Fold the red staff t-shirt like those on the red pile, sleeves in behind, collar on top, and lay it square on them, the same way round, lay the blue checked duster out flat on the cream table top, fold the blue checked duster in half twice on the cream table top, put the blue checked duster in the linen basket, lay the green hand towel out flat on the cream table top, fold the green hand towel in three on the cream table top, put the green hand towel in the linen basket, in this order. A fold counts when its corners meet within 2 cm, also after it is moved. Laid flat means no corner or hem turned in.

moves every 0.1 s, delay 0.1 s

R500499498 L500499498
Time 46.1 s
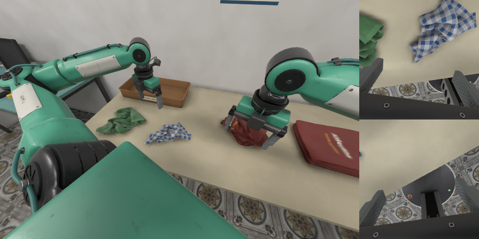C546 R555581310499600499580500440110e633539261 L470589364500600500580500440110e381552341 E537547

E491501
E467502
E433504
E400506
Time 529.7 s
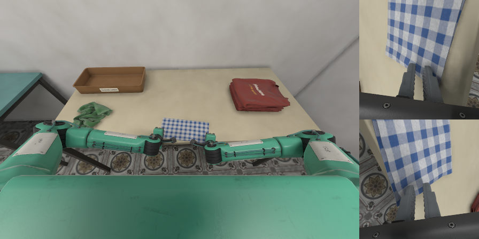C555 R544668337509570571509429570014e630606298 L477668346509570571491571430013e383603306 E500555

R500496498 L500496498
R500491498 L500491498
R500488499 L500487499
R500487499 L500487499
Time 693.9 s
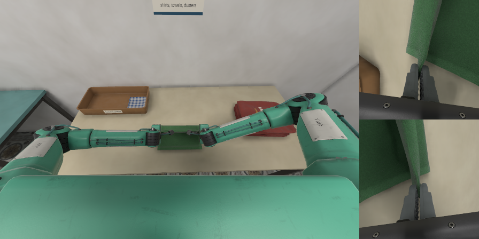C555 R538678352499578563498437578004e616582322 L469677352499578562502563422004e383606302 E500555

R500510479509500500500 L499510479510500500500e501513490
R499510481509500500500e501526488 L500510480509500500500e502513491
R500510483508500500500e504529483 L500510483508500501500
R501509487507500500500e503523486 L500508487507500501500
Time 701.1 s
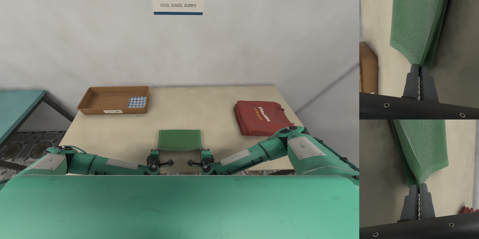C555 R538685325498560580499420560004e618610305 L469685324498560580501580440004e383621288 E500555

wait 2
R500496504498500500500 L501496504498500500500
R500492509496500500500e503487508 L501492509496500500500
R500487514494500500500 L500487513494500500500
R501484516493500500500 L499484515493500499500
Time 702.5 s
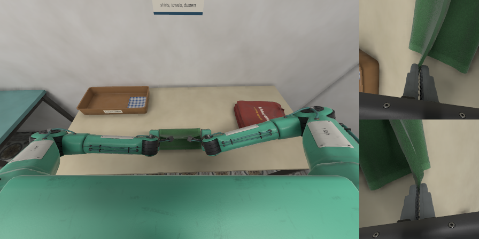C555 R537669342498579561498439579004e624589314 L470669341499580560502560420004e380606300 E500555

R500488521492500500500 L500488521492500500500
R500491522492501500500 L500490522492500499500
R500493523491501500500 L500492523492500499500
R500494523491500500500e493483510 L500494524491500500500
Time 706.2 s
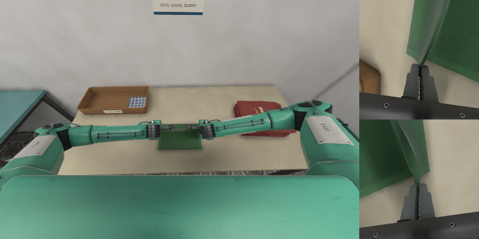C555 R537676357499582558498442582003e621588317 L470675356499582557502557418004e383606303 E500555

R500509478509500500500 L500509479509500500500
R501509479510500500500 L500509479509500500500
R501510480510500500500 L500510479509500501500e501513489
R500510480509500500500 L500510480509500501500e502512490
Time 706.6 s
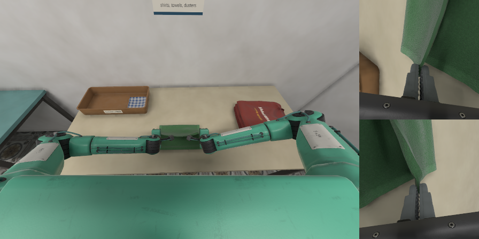C555 R538680348499573568498432573003e621596312 L470680347499574568502568426004e383612297 E500555

R500511480509499500500 L500511480509501500500e502512489
R500510481508499500500 L500510480508500500500
R500509482506500500500 L500508482507500500500
R500507485505500501500 L500506485505500500500
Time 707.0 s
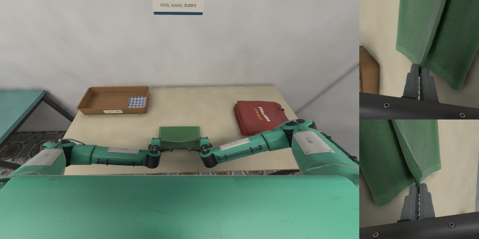C555 R538685340498564577498423564003e620604308 L470684339498564577502577436004e383618292 E500555

R500504489e497506498 L500505489503500500500
R501502493501500500500 L500502494
hold
hold
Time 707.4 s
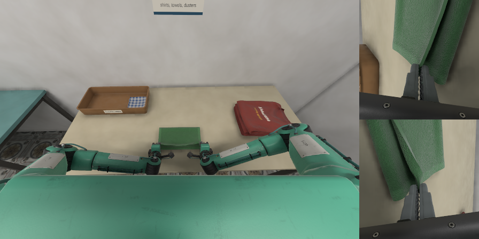C555 R538687336498560580498420560003e619608307 L470686335498561580501580439004e384620289 E500555

hold
hold
R500498498 L500499497
R500497497 L500498496
R500497496 L500497494
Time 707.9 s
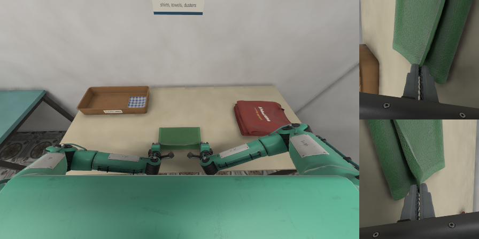C555 R538687335498560580498420560003e619608306 L470686334498561579501579439004e384620289 E500555

R500496496 L500496493
R500497496 L500496493
R500497497 L500497495
hold
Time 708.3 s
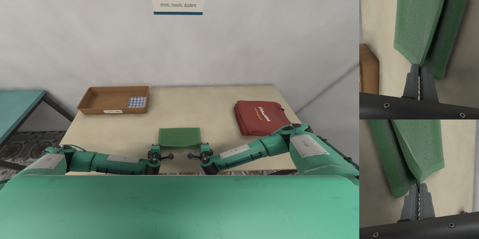C555 R538686334498560580498420560003e619608306 L470685332499561579502579439004e383621288 E500555

hold
hold
R500499499501500500531 L500499499500500500530
hold
hold
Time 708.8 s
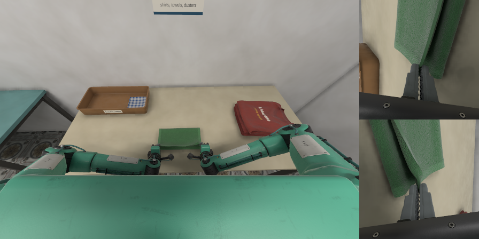C555 R538685334498560580498420560007e619608306 L470685332498561579501579439010e383621288 E500555

hold
hold
hold
R500499497 L500499497
R500499495 L500499495
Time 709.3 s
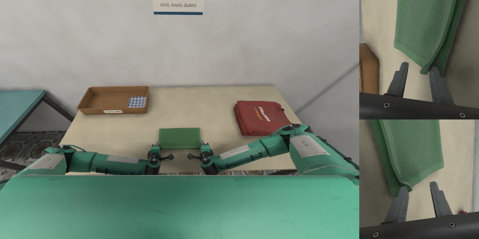C555 R538685334498560580498420560034e619608306 L470685332498561579501579439034e383621288 E500555

R500498492 L500498492
R500498490 L500497491
R500498490 L500497490
R500498490 L500498490
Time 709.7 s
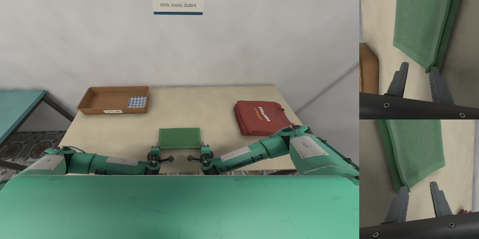C555 R538685330498560580498420560034e620609305 L470684329499561579502579439034e383621287 E500555

R500498491 L500498491
R500498492 L500498492
R500498493 L500498493
R500498495e498499502 L500498495e501499502
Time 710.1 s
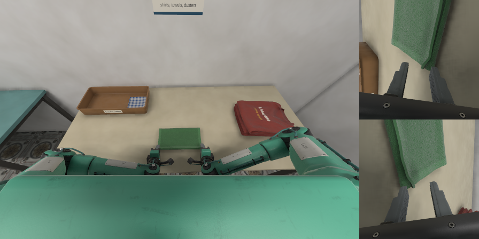C555 R538684327498560580498420560034e620610304 L470684325498561579501579439034e382622286 E500555

R500498497
L500499499
hold
hold
hold
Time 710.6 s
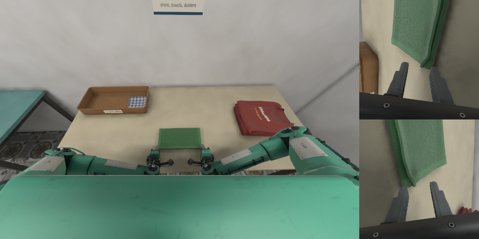C555 R538684326498560580498420560034e620610304 L470684324498561579501579439034e382622286 E500555

R500499500496500500493 L499499500497500500493
R500498501492500500500 L499498501493500500500
R500497503489500499493 L499496501489500500493
R499497503487500500493 L499495501487500500500
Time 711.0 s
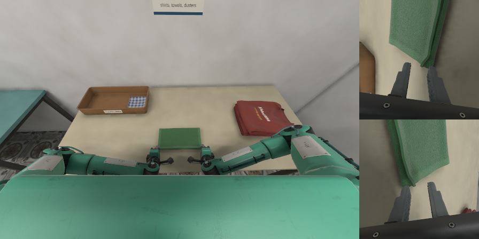C555 R538684327498566575498425566024e621608305 L469683325498566575501575434020e382621287 E500555

R499497503486500500493 L499496502486500500493
R500498503485500500493 L499497502485500500500
R500500504485501500493e501483511 L499499502485500499495
R499502505485501499495 L499500503485500499500e498487512
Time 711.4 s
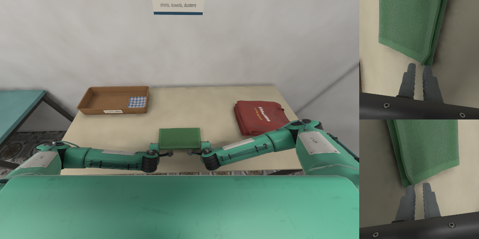C555 R538683328498580559498441580010e623602308 L469682326499581559501559419005e380616290 E500555

R499504505486500499497 L499501503486500500497
R499504505487500500497 L499501502487500500500
R500502504490500500500 L499501501490500500500
R500501502493500500500 L500500501493500500500
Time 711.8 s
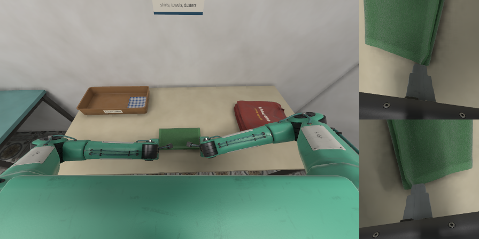C555 R537685331499591542498458591000e622596311 L469683327499591542502542409000e379612294 E500555

R500501500496500500500 L500500500496500500500
hold
R500499499
hold
L500500499
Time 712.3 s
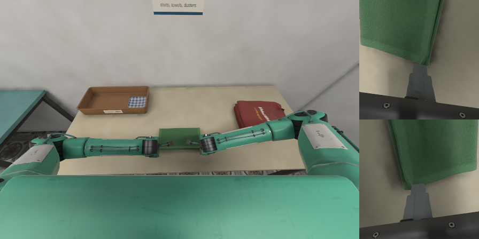C555 R537685331499593537498463593000e622594313 L468683327499593537502537407000e379611295 E500555

R500501499 L500502500
R500502499 L501503500
R501504498 L502505501
R501505498 L502507502
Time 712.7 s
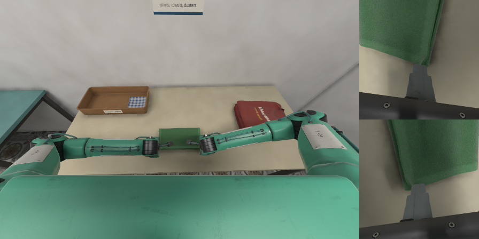C555 R537686331499593537498463593000e622595313 L469684328499593537502537407000e380611295 E500555

R501505498 L501508502
R501505498 L501507501
R500506496 L501507498
R500507494 L501507495
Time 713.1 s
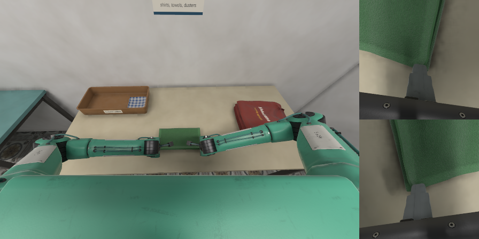C555 R537689331499593538498462593000e622596312 L469688329499593537502537407000e381612295 E500555

R500507494 L500507495
R500507496 L500507496
R500507497 L500507497
R500506498 L500507498
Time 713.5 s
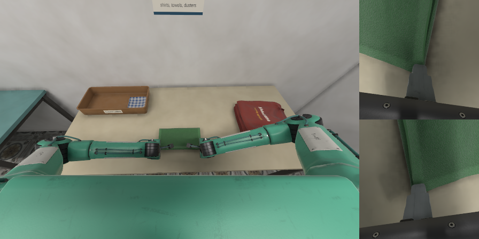C555 R537692329499593538498462593000e621598311 L469691327499593537502537407000e381614294 E500555

R500504498 L500506499
R500503498 L499505499
hold
hold
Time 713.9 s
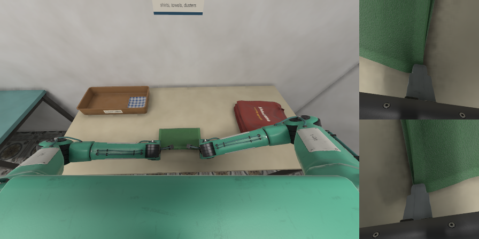C555 R537694329499593538498462593000e621600311 L469693327499593537502537407000e382615294 E500555

R500500499
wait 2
R500497499 L500496499
R500493498 L500492499e499495504
R500488499 L500488499e498493505
R500485500 L500485499
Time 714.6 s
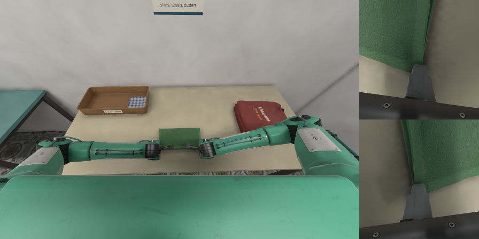C555 R537693328499593538498462593000e621599311 L469692327499593537502537407000e382614294 E500555

R500485501e502490505 L500484500
R500485502 L499485501
R500488502 L499488501
R500491501 L500491501
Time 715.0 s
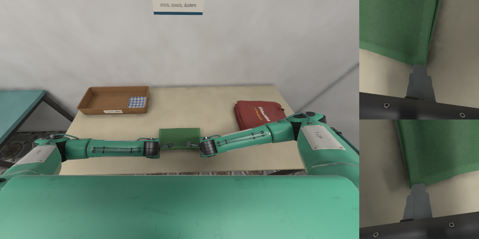C555 R537686329499593538498462593000e622595312 L469686327499593537502537407000e380612295 E500555

L500495500
hold
hold
hold
hold
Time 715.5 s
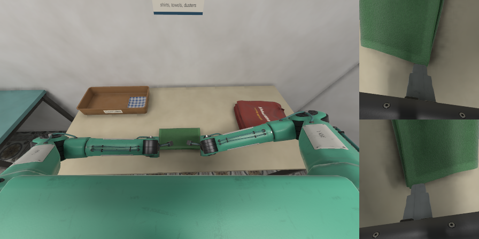C555 R537684330499593538498462593000e623594312 L469683328499593537502537407000e380611296 E500555

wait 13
R499500501502497502500 L501500501502502497500
R498500504504494505500 L502501504505504495500
R497501505506492508500 L503501505507507493500
R496502506508490510500 L505501506509509491500
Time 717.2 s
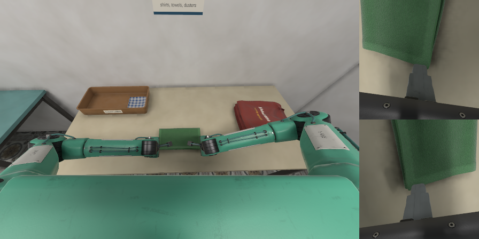C555 R537685331495592540495460591000e624594311 L469684328504592540500540408000e378610294 E500555

R496502507509489510500 L505501507509509490500
R496501507509489510500 L505502508509509490500
R495501507509489511500 L504502508510510490500
R495501507509490511500 L504502507510510490500
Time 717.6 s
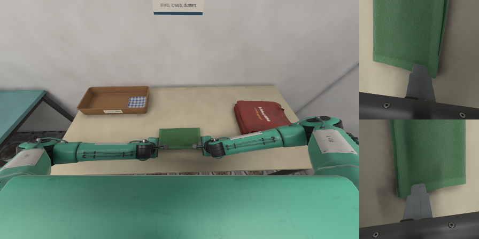C555 R535686334475584548488448585000e631595305 L471685332522584550495552415000e373609289 E500555

R497504505507492509500 L503503505508508492500
R498507504505493506500 L503506504505505494500
R499510503503496503500 L501511503503503497500
R500511502e496506500 L500513502501501499500
